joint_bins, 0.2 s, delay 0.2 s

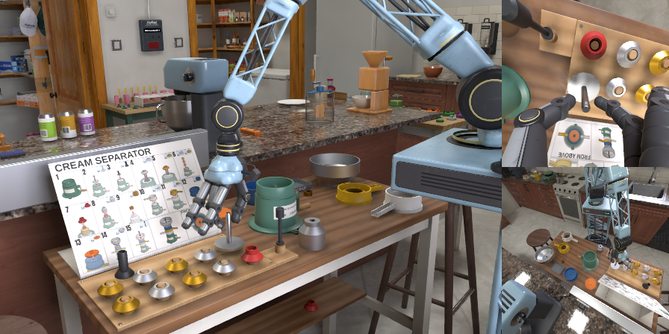R joints -22 42 12 112 -12 25 -48, 579 333 90, 0 6 -100, 0 100 6, 32, tips 0 -29 176, 30 117 164, 0 26 178, -30 118 163. Torso joints 564. Base. Camera -263 1158 573, 65 -71 -28, -74 -67 -3

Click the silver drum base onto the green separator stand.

128 128 128 128 128 128 128 54 128 128 128 128 128 128 128 128 128 128 128 128 128 128 128 128
